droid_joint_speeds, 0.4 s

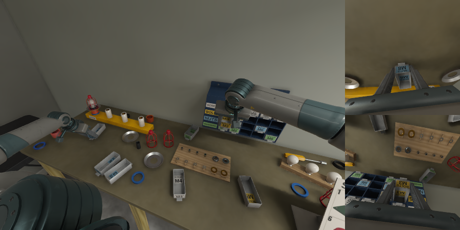R joints 94 -2 -89 80 -113 78 -114, 699 184 218, 48 16 -86, -32 95 0, 51. L joints 118 119 -122 87 76 -52 3, 313 876 23, 43 25 -87, -50 87 0, 51. Torso joints 735. Base. Head 38 34. Camera 122 59 629, 65 51 -56, 62 -78 0

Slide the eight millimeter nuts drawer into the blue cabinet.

[-0.01, -0.18, 0.01, -0.54, 0.08, -0.11, -0.34, 0.69, 0.00, 0.00, 0.01, 0.01, 0.00, 0.00, 0.01, 0.69, 0.000, 0.000, 0.000, 0.000, 0.00, 0.00]
